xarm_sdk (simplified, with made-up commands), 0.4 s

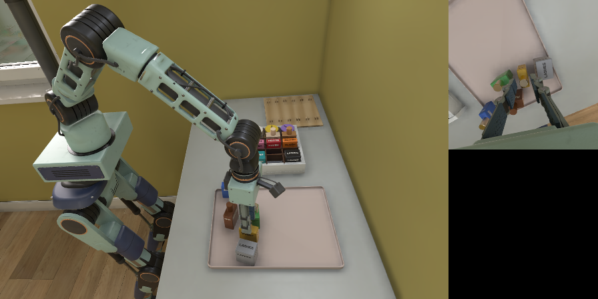R 527 -242 916, -1 0 -100, -26 -97 0, 34. Base. Camera 548 -723 1589, -10 75 -65, 99 4 -10
arm.set_servo_cartesian([526.5, -241.8, 916.2, 180.0, 0.4, -14.8])
arm.set_gripper_position(212)
base.move(0.0, 0.0, 0.0)

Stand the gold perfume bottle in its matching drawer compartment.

arm.set_servo_cartesian([526.2, -241.6, 907.6, 180.1, -0.2, -14.8])
base.move(-0.1, 0.0, 0.0)
